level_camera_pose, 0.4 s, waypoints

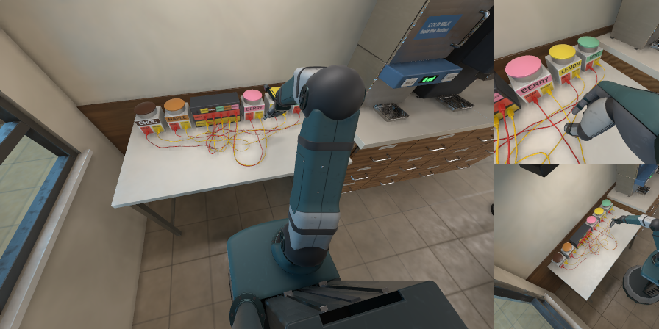R 108 554 688, -54 82 21, 71 31 63, 11, tips 15 29 124, 16 65 125, 6 44 74. Base. Head -12 55. Camera 733, 0 82 57, 100 0 0
R527638422446582521571531563011t500500500i500500500m500500500 B500500500 E500500

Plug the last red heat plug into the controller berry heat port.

R528638422447582521571530564011i500499500 E501500
